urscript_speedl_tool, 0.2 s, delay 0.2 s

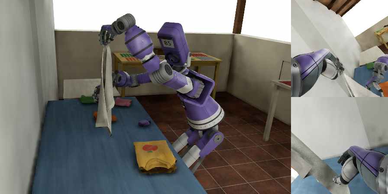R -234 529 1482, 24 47 -85, -96 0 -27, 45, tips 15 17 124, 21 76 125, 4 77 125, -12 77 122. L -196 187 1386, -32 87 38, 56 50 -66, 0, tips 14 -47 122, 25 -54 126, 5 -52 124, -13 -49 122. Base. Camera 1560, 1 32 95, 100 -5 0

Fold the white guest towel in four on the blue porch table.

speedl(in_tool([0.000, 0.000, 0.000, 0.00, 0.00, 0.00]), a=5) # right
rq_move(135) # right
set_thumb([0.000, 0.000, 0.000]) # right
set_index([0.000, 0.000, 0.000]) # right
set_middle([0.000, 0.000, 0.000]) # right
set_ring([0.000, 0.000, 0.000]) # right
speedl(in_tool([0.000, 0.000, 0.000, 0.00, 0.00, 0.00]), a=5) # left
rq_move(255) # left
set_thumb([0.000, 0.000, 0.000]) # left
set_index([0.000, 0.000, 0.000]) # left
set_middle([0.000, 0.000, 0.000]) # left
set_ring([0.000, 0.000, 0.000]) # left
set_base([0.000, 0.000, 0.00])
